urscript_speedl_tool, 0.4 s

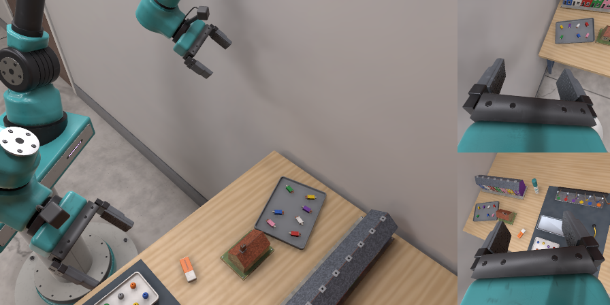R -190 538 283, 80 54 -26, -35 7 -93, 94. L -29 532 838, 79 58 -21, -47 35 -81, 94. Camera 1626, 1 73 68, 100 -1 0

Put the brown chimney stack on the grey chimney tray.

speedl(in_tool([0.000, 0.000, 0.000, 0.00, 0.00, 0.00]), a=5) # right
rq_move(0) # right
speedl(in_tool([0.012, 0.040, 0.015, -0.05, -0.02, -0.01]), a=5) # left
rq_move(14) # left
